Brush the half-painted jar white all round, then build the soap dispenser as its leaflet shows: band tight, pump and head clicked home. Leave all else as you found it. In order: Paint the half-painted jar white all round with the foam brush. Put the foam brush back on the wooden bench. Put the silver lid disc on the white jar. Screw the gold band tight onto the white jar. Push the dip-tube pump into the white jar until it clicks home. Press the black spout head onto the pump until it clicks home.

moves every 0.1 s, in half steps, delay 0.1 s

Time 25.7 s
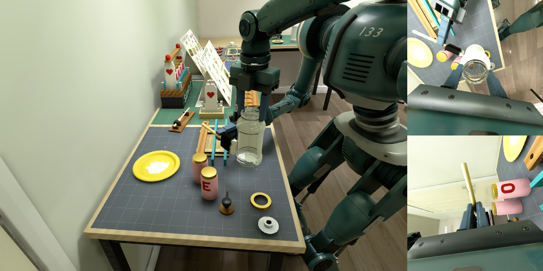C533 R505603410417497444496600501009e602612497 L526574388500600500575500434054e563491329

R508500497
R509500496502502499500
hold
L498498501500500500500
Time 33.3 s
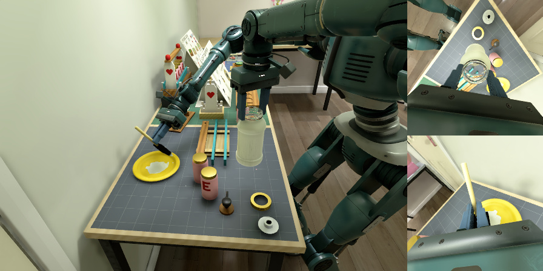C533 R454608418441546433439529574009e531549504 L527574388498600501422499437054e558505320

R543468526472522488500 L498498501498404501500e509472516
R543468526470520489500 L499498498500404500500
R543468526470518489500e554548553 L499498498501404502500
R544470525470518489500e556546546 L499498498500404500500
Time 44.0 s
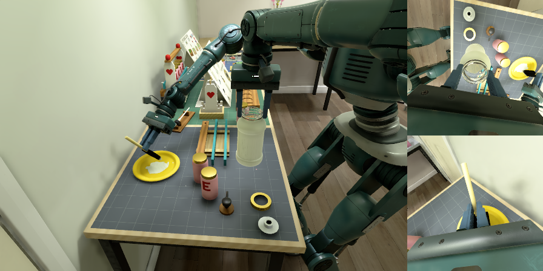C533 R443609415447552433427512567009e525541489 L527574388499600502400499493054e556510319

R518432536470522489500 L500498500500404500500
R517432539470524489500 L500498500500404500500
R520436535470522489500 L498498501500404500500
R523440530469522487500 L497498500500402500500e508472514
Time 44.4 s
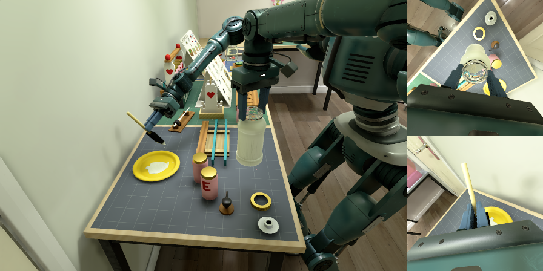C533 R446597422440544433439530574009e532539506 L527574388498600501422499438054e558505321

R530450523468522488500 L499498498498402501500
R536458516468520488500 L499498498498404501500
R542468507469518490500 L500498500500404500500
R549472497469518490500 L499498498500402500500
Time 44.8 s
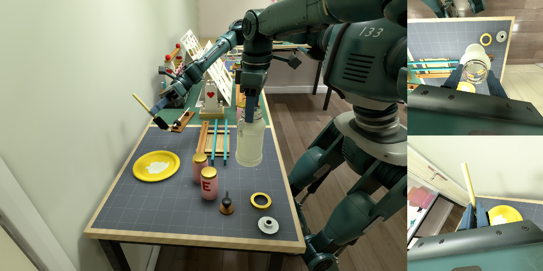C533 R454586426433533434456554571009e540549518 L526574388498600499489499401054e559499324

R558482489469518490500 L499498498500404500500e511470519
R565488481466516490500 L499498498498404501500
R569492476464514491500 L499498498498404501500
R569494474464514491500e545584498 L500498497500410500500
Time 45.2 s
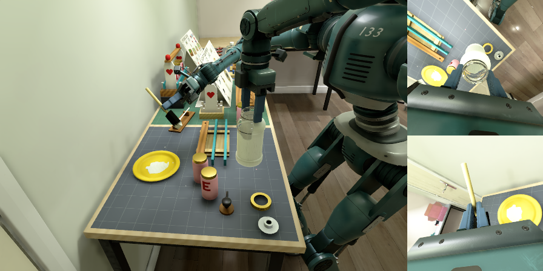C533 R467583423427523435469574560009e550568522 L526574388499600497555498417054e561494328

R571496472464514491500 L499498498501442502500
R573496471464512491500 L500498500500476500500
R573496471464510491500 L501498502500496500500
R571496472464510491500
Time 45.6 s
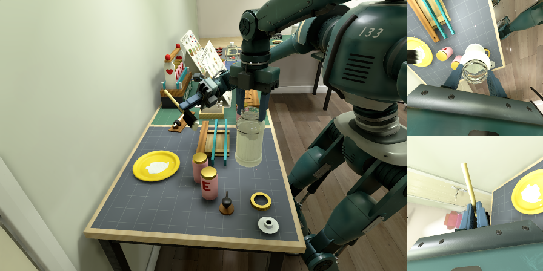C533 R480582419423513438479587544009e561584519 L526574388500600497575499434054e562492329

R571498472463508492500e564578465
R572498474463508492500e571576458
R570498475464508491500e576574452
R566496476467508491500e578566448
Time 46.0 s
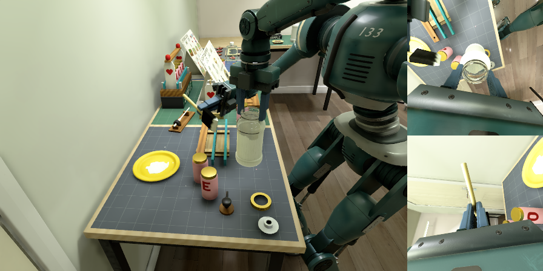C533 R495582414419503441488597521009e575601511 L526574388499600498575499434054e562492329

R550498480474506494500e563546458
R531498488483504497500e544528472
R514500495e522512487 L500500500
hold
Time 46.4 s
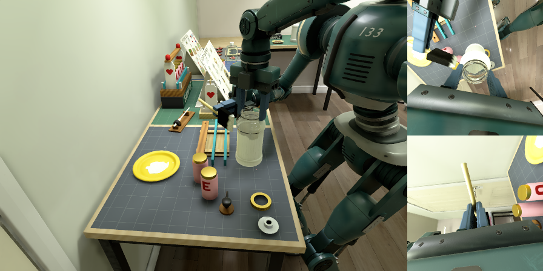C533 R504581411417497445493600505009e585607504 L526574388499600498575499434054e562492329

hold
hold
R502500499
R505500497
R508498494499498498500
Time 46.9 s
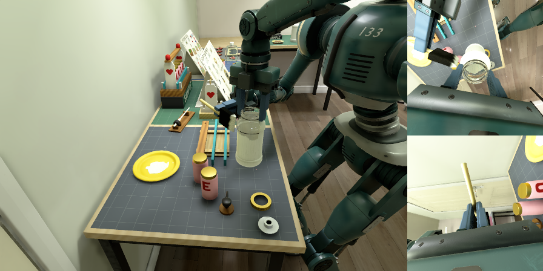C533 R505581411417497445493600505009e585607504 L526574388499600498575499434054e562492329

R508498494
R509498496
hold
hold
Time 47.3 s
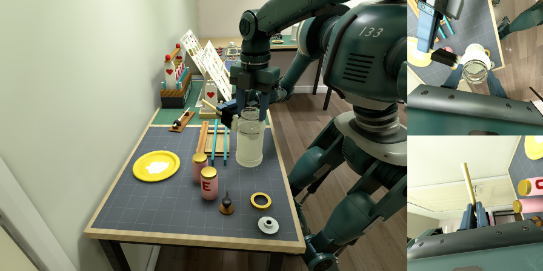C533 R506581410417497444493600505009e586608504 L526574388500600497575498434054e562492329

hold
L497498502501530502500
L497498502501562502500
L497498502501576502500
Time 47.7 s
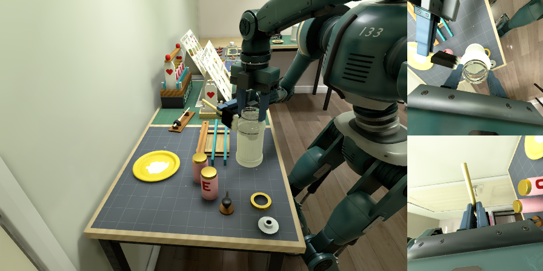C533 R506581410417497444493600504009e586608504 L526574388499600497560498420054e561493328

L498498504501578502500
R500500497 L499498506501580502500
L500498503501580502500e495516486
R499500498 L500496503503578500500
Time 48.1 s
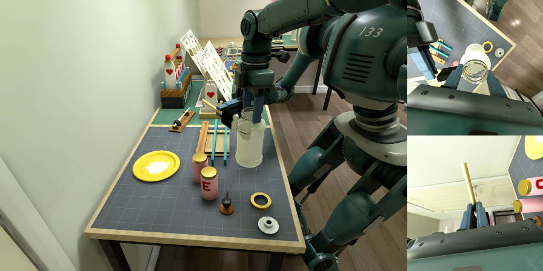C533 R506581410417497444493600504009e586608504 L526574388498600498501498400054e560498325

R500500500 L500496503501578502500
L500498503501578502500
L500500503500578500500
L501498502500578500500
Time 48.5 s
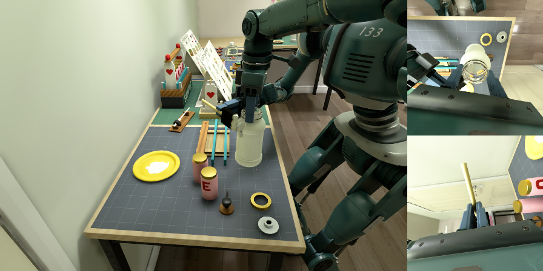C533 R506581410417497444493600505009e586608504 L526574388497600500448499415054e558502322

L501498502500578500500e498516490
L501498502500576500500
L500498500500576500500
L500498500500576500500
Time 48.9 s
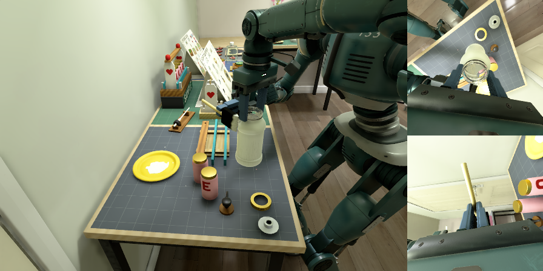C533 R506581410417497444493600504009e585608504 L526574388498600501414499449054e557506320

L500498500500578500500
L501498502500578500500e497514492
L501498502501578502500
L500498500500578500500
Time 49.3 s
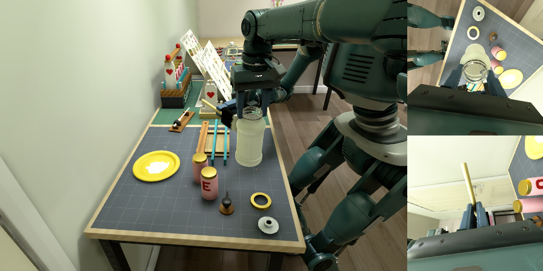C533 R506581410417497444493600504009e585608504 L527574388498600502400498509054e556510319

L500498500500572500500
L500498500500546500500
hold
hold
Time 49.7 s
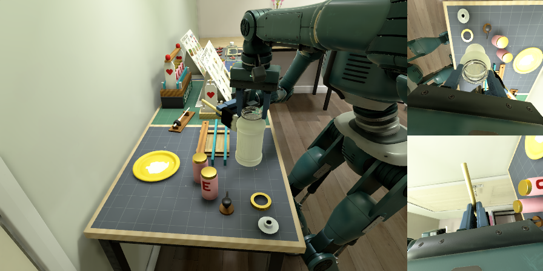C533 R506581410417497444493600504009e585608504 L527574388500600502407499536054e556512318

hold
R490500507 L498498501502500499500
R484498511502500503500 L498498501500494497500
R485488510508500511500 L498500501500460497500e503486505
R497480502515500521500 L500500500500422500500
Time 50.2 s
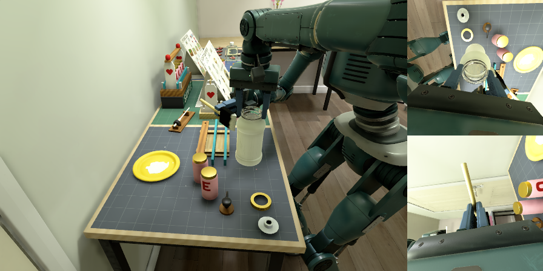C533 R503580412417495444490599507009e584607505 L526574388501600503403500526054e556512318

R505474497517500527500 L500498500500404500500
R508472494519500531500 L500498500500400500500
R508472494518498529500 L500498500500400500500
R509474496516498526500 L499498498500398500500e510470508
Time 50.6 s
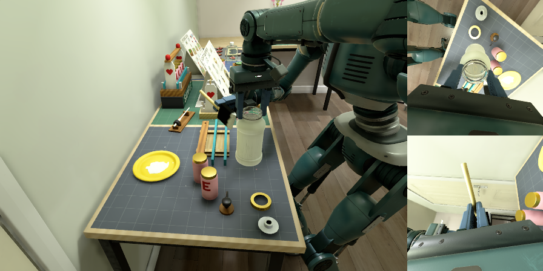C533 R504575411419487443472594518009e582606506 L526574388499600503406500465054e557507319

R508480497511500519500 L500498497500398500500
R503488498506500513500e493496505 L499498498500398500500
R502496499503500505500e493496505 L502500499500398500500
R500500500501500502500 L500498500500398500500
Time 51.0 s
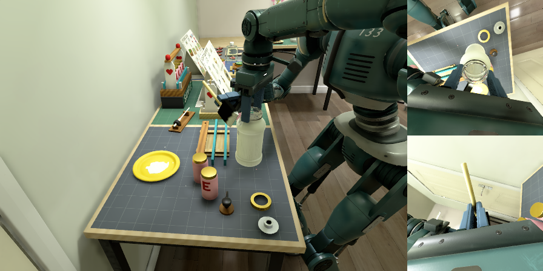C533 R505572410421482441461589525009e581605507 L526574388497600501463500407054e559502322

L502498499500400500500
L499498498500398500500e511470519
L499498498500398500500
L500498500500398500500
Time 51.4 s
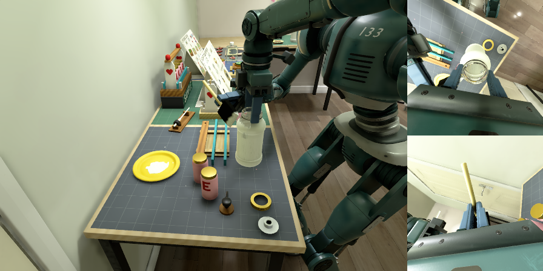C533 R505572410421481441461589525009e582605507 L526574388497600500525500403054e561496326

L502498499500398500500
L502498499500406500500e513470522
L500498500500438500500
hold
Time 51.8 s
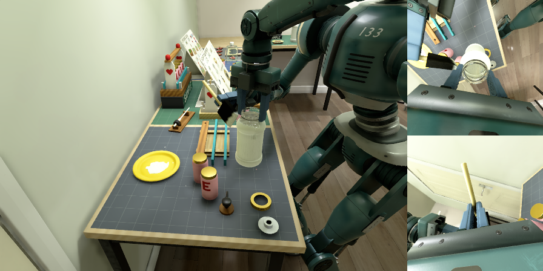C533 R505572410421481441461589525009e582605507 L526574388499600498582500443054e563491330

hold
hold
R502498499
R506498498
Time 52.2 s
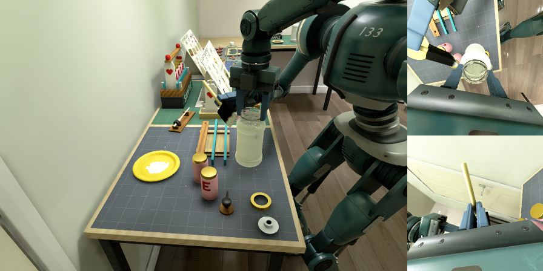C533 R505572410421481441461589525009e582605507 L526574388499600498583500445054e563490330

R509498496
R510500493
R507500495500502500500
R503500498
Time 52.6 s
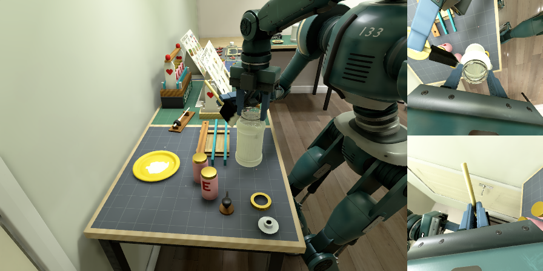C533 R507571409421481442461589525009e583606506 L526574388499600498583500444054e563491330

hold
L500498500
hold
L500498500501516502500
R502500499 L500498500501544502500
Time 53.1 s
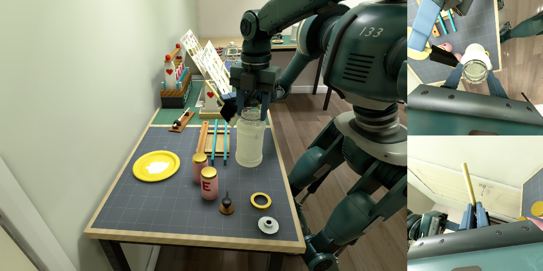C533 R507571409421481442461589525009e583606505 L526574388499600498581500441054e563491329

L500498500500566500500
L500498500500576500500
L500498503501578502500
L500498503501578502500
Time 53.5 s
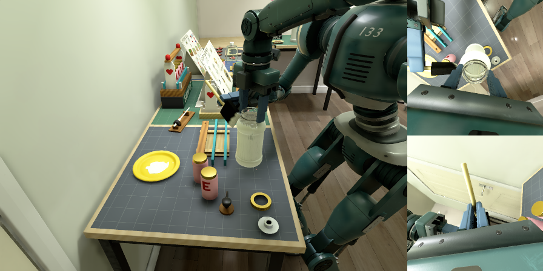C533 R507571409420481442461589525009e583606505 L526574388497600499535500406054e561495326

L500496503500576500500
L498496501500578500500e495516489
L498498501501578502500
L500498503501576502500
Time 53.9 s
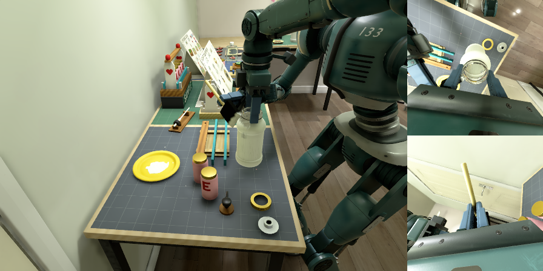C533 R507571409420481442461589525009e583606505 L526574387497600500487500401054e560499323

L500498503501576502500
L500496503500578500500
L500496503500578500500
L500496503501578502500
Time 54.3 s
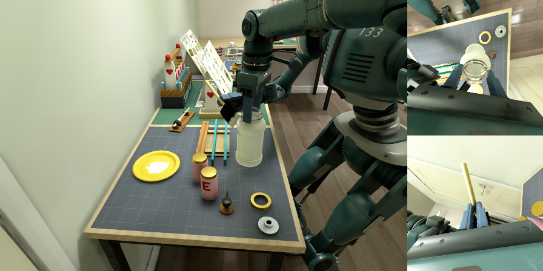C533 R507571409420481442461589525009e583606505 L526574388498600501437500423054e558504321

L500498503501578502500e497514492
L501498502501578502500
L500496503501576502500
R500500500 L500496503501578502500
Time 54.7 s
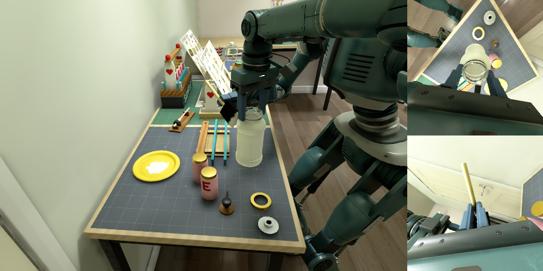C533 R507571409420481443461589525009e583606505 L526574388499600502403499475054e557508319

L500498503500578500500
L501498502500576500500e495514496
L501498502501576502500
L500496500501578502500
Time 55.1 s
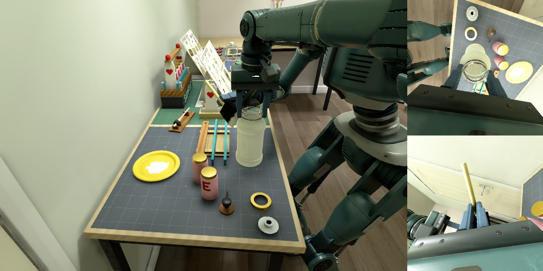C533 R507571409420481442461589525009e583606505 L527574388500600503403499523054e556511318

L500498500500562500500
L500498503500530500500
hold
hold
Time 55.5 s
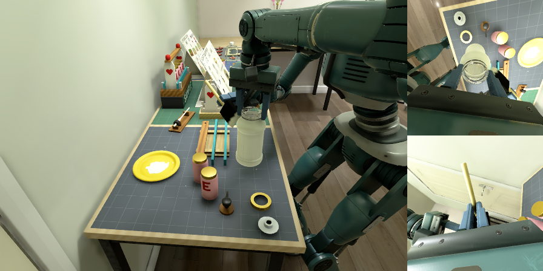C533 R507571409420481442461589525009e583606505 L527574388501600502413500549054e555513318

hold
R492502506
R487502516503496500500
R508504533506488498500
R540506547510478493500
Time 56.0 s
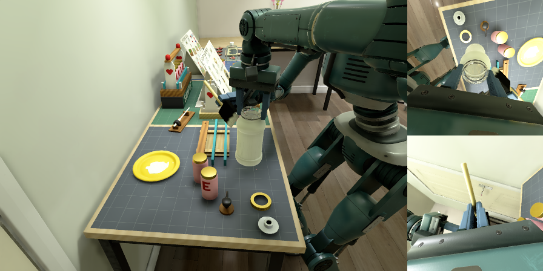C533 R506572411422482440460588526009e582603511 L526574388500600503412499548054e555513318

R560508551511474492500
R559506546511476492500
R546504534508482494500
R529502521505488497500
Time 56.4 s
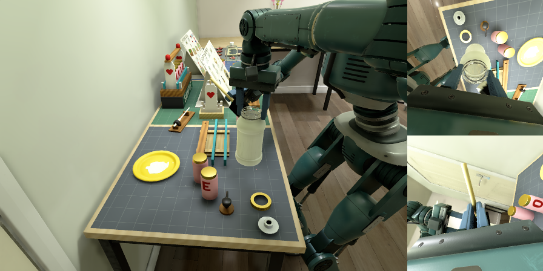C533 R518573422433492426461588526009e588587530 L527574388501600502412499548054e555513318

R514502510502494499500
hold
hold
hold
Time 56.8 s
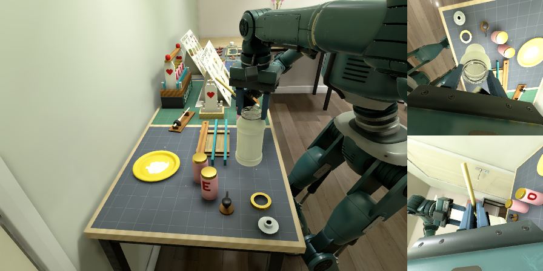C533 R520574424435493424461588525009e590584532 L527574388501600502412499548054e555513318

R497504495498502497500e492502499 L502498499500502500500
R491510491495504493500e490512490 L502498499500496500500
R481518487489508488500e492532474 L499498498502462499500e506488501
R473526482485512481500e494550460 L500498500502424499500
R468530476482514478500e495558447 L500498500500404500500
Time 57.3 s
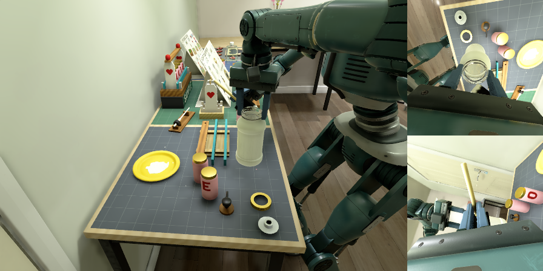C533 R517576421432493427467592522009e588590527 L527574388501600503405500532054e556511318

R467534474481516477500e498558441 L500498500500400500500
R466534472481516477500 L500498500500400500500
R468536471481516477500 L500500500500408500500
R469534473481516477500 L500498500500440500500
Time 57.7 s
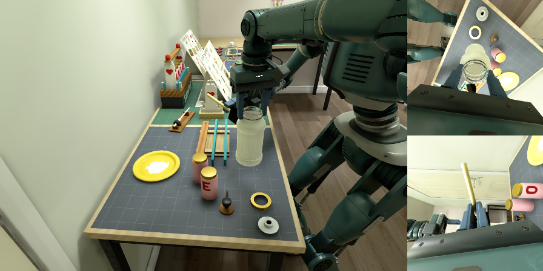C533 R509584415422497437488599510009e588602514 L527574388499600502410500455054e557507319

R474530477483514480500
R481522484489510484500
R489514491493506490500
R493506497
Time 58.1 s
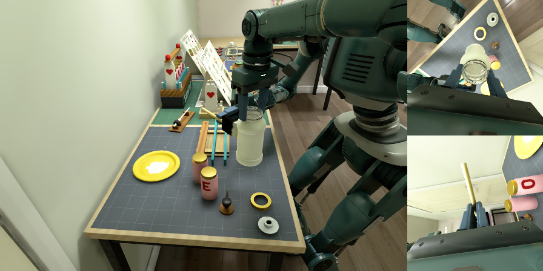C533 R505589411418501443500600501009e589608504 L527574388498600502415500447054e558506319

R497502500499502498500
hold
hold
hold
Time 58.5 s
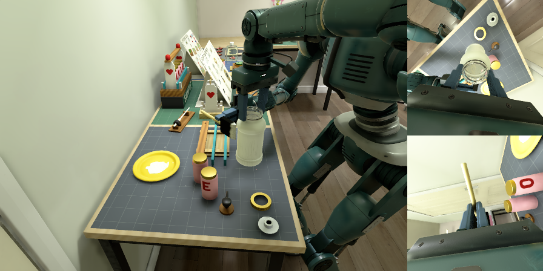C533 R505590411417501444501600501009e589609503 L527574388498600502415500447054e558506319

R502500499
R505500497
R508500494
R509500496
R509500496
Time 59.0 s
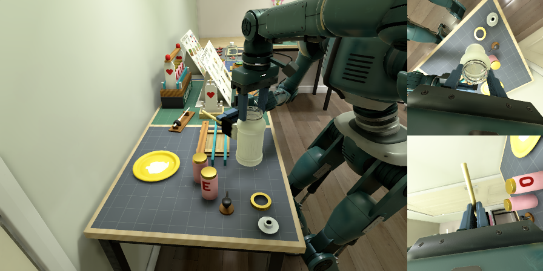C533 R506590410417501444501600501009e590609503 L527574388498600502415500447054e558507319

R509500496498502501500
R507500495
hold
hold
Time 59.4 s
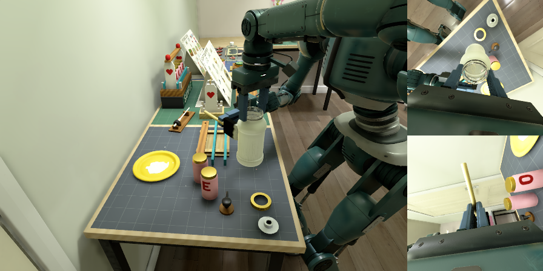C533 R507590410416501446501600500009e593610501 L527574388499600502415500447054e557506319

hold
L497498502501524502500
R502498499 L496500505502550503500
L496500505502564503500e496510498
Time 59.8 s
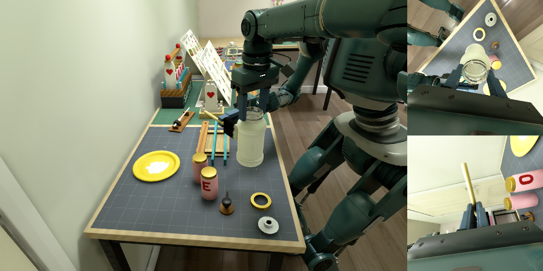C533 R507590410416501446501600500009e593610501 L527574388499600502406500467054e557508319

L496498505501566502500
L498496504501566502500
R500500497 L498498504504566502500
L498498504504568502500
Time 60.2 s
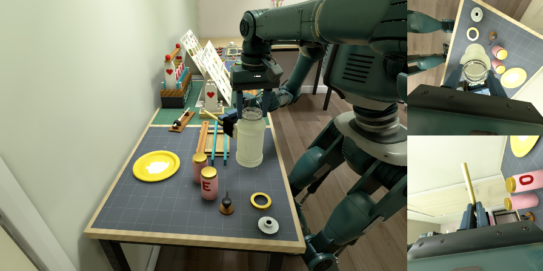C533 R507589410416500446501600500009e592610501 L527574388500600502400500507054e556510319

L498496504503564500500
R502500499 L498496504501540502500
R500500500
L500498503
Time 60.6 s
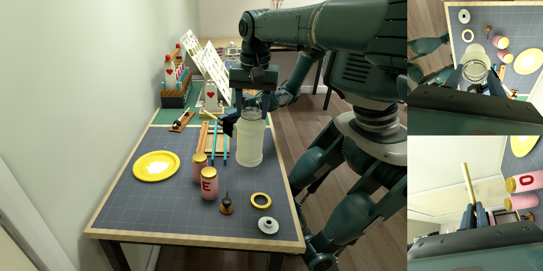C533 R506589410416500445501600500009e592610501 L526574388501600502406500535054e555513318

L500498503503502500500
hold
hold
R489498505501498502500
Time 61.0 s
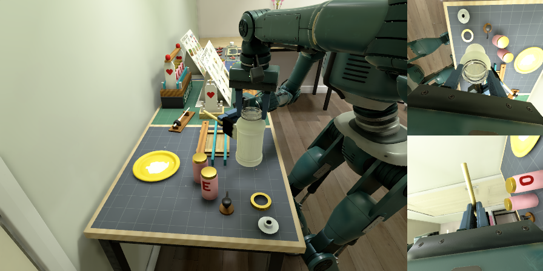C533 R506589410416500445501600500009e592610501 L526574388501600502407500536054e555513318

R481494511502498503500 L500498503501496502500
R484482509509500513500 L500498503500470500500e504488502
R497468502513500522500 L498498501500444500500
R503456498518500529500 L500498500500430500500
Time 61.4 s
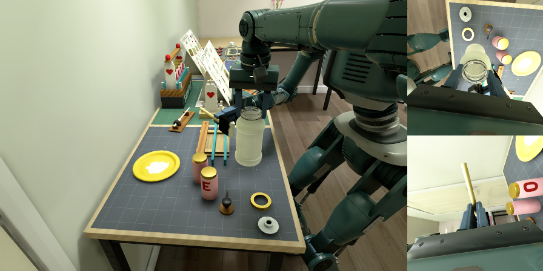C533 R504586411417496444492600506009e589609503 L526574388500600503401499516054e556511319

R505456497519500531500 L500498500500426500500
R507456495520500532500e481490511 L500498500500426500500e508480504
R507456495519498531500e478488513 L500498500500432500500
R507456495518498529500e479490512 L500498500500456500500
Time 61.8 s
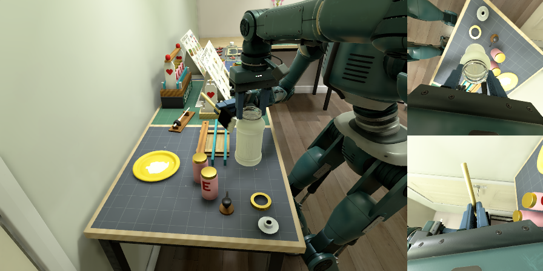C533 R505577411419486443470593519009e585607505 L526574388499600502406500465054e557508319

R507462495517498527500e481492508
R505472497512500521500e486492508
R502480499508500514500 L500498500500500500500
hold
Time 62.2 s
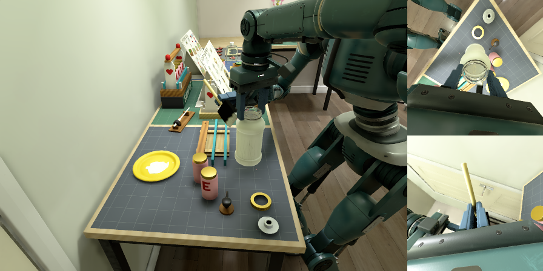C533 R506570410422479441455585528009e582605507 L526574388498600502409500458054e557507320

R501498502
hold
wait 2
R502500499
R505500497500502500500
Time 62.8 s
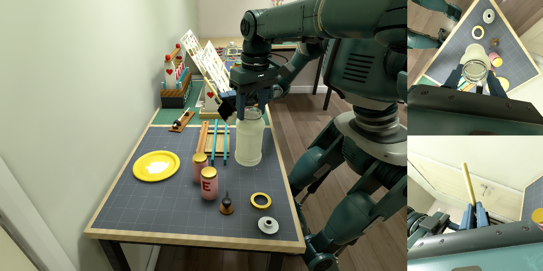C533 R506570410422478441455585528009e582605507 L526574388498600502409500458054e557507320

R508500494
R510500493
R509500496
hold
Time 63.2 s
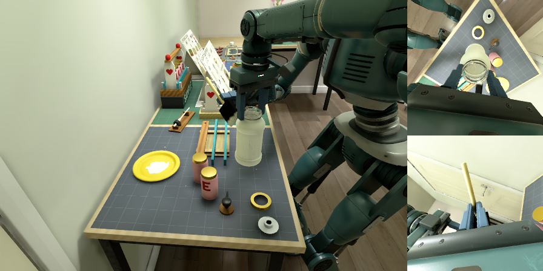C533 R507570409421478442456585528009e583606505 L526574388499600502409500458054e557507320

R503500498500500500500
hold
hold
L498498501501526502500
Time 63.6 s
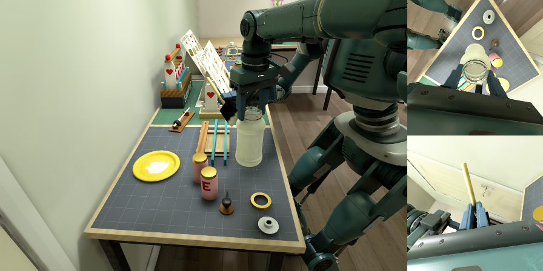C533 R508570409421478442456585529009e583607505 L526574388499600502409500459054e557507320

L498498501501552502500
R500502500 L500496503501564502500
L500496503501566502500
L500496500501566502500e498510497
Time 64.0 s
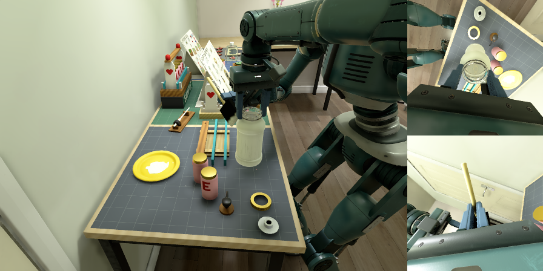C533 R508570409421478442456585528009e583607505 L526574388500600502400500504054e556510319

L498496501501566502500
L498496501500566500500
L500498503500562500500
L502498506503540500500
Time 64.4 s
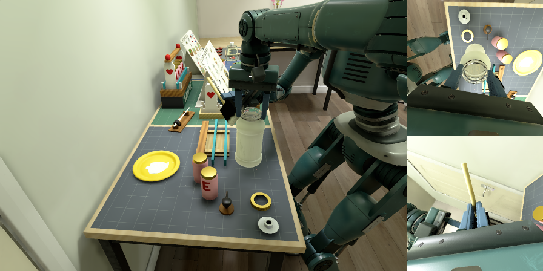C533 R508570410422478442456585528009e583606506 L526575387501600501411500546054e555513318

R498500497
hold
hold
R488500504
